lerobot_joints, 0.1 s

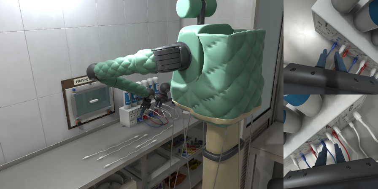R joints 60 54 -96 115 -148 63 -82, 679 -234 125, 44 2 -90, -29 -94 -16, 24. L joints 80 19 -120 108 -139 71 -43, 661 -38 122, 43 5 -90, 45 -88 16, 24. Torso joints 925. Base. Camera -764 1078 880, 75 -59 -31, -63 -78 -4
{"right_j1.pos": 59.8, "right_j2.pos": 53.6, "right_j3.pos": -95.8, "right_j4.pos": 115.3, "right_j5.pos": -147.5, "right_j6.pos": 62.9, "right_j7.pos": -82.4, "right_grip.pos": 22, "left_j1.pos": 79.5, "left_j2.pos": 19.1, "left_j3.pos": -120.3, "left_j4.pos": 107.9, "left_j5.pos": -139.1, "left_j6.pos": 70.8, "left_j7.pos": -42.9, "left_grip.pos": 22, "t1.pos": 924.8, "forward.pos": 0.0, "left.pos": 0.0, "turn_left.pos": 0.0}

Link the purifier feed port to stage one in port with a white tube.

{"right_j1.pos": 58.3, "right_j2.pos": 49.9, "right_j3.pos": -94.8, "right_j4.pos": 116.9, "right_j5.pos": -149.1, "right_j6.pos": 71.2, "right_j7.pos": -73.9, "right_grip.pos": 22, "left_j1.pos": 78.7, "left_j2.pos": 23.5, "left_j3.pos": -120.9, "left_j4.pos": 111.3, "left_j5.pos": -140.0, "left_j6.pos": 74.2, "left_j7.pos": -38.1, "left_grip.pos": 22, "t1.pos": 924.8, "forward.pos": 0.1, "left.pos": 0.1, "turn_left.pos": 0.0}
